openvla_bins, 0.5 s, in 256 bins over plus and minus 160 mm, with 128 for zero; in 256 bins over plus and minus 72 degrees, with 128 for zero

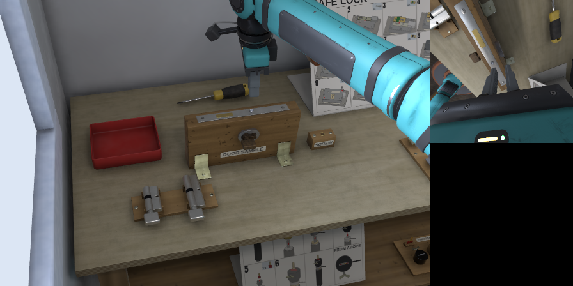R 85 -122 1043, 4 70 71, -5 -71 71, 18. Base. Camera 800, 2 -73 -68

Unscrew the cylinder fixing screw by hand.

126 146 130 126 157 162 41 128 128 128
